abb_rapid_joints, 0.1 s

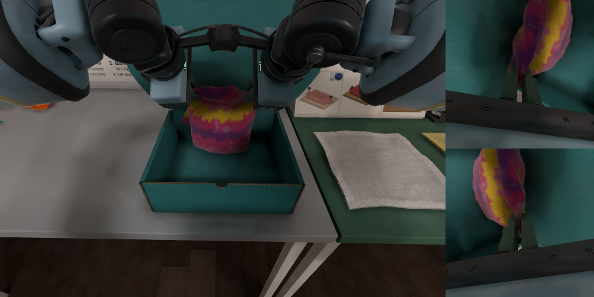R joints 139 30 -83 104 -113 76 -17, 618 -55 175, 65 24 -72, 74 0 67, 7. L joints 140 28 -84 102 67 -78 -18, 625 61 175, 66 -18 -73, -74 1 -67, 8. Torso joints 257. Base. Head 0 42. Camera 242 0 363, 74 0 -67, 0 -100 0
T_ROB_R: MoveAbsJ [138.8,29.7,-82.8,104.4,-112.6,75.7,-16.9], vmax, fine, tool0;
T_ROB_R: g_MoveTo 7.0;
T_ROB_L: MoveAbsJ [139.7,28.5,-83.6,102.5,67.4,-77.9,-18.1], vmax, fine, tool0;
T_ROB_L: g_MoveTo 8.2;
Set_torso [256.5];
Set_base [0.0,0.0,0.0];
Set_head [-0.1,42.0];

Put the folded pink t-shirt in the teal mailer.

T_ROB_R: MoveAbsJ [138.1,30.0,-82.9,105.0,-112.7,75.3,-17.0], vmax, fine, tool0;
T_ROB_R: g_MoveTo 5.3;
T_ROB_L: MoveAbsJ [139.9,28.8,-84.8,103.5,67.0,-77.1,-16.9], vmax, fine, tool0;
T_ROB_L: g_MoveTo 4.7;
Set_base [0.0,0.2,0.0];
